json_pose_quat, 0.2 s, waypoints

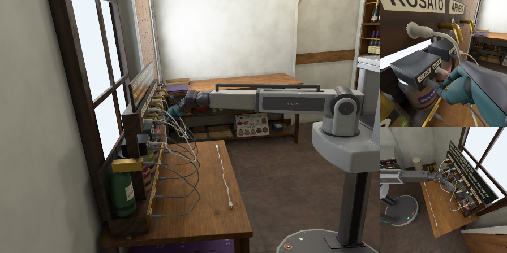R 847 -296 296, 61 12 -78, 21 -98 1, 0, tips 17 47 121, 16 59 122, 6 37 81, -8 28 67, -17 30 58. Base. Camera 686 1162 798, 2 -94 -34, -100 1 -8
{"arm": {"position": [0.847, -0.296, 0.296], "rotation": [0.031, -0.940, -0.099, -0.327], "gripper": 0.000, "thumb": [0.017, 0.047, 0.121], "index": [0.016, 0.059, 0.122], "middle": [0.006, 0.037, 0.081], "ring": [-0.008, 0.028, 0.067], "little": [-0.017, 0.030, 0.058]}, "base": [0.000, 0.000, 0.000]}

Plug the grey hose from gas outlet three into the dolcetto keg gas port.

{"arm": {"rotation": [0.031, -0.939, -0.099, -0.327], "thumb": [0.020, 0.078, 0.102], "index": [0.022, 0.029, 0.108], "middle": [0.006, 0.036, 0.077], "ring": [-0.008, 0.028, 0.065], "little": [-0.017, 0.031, 0.057]}}
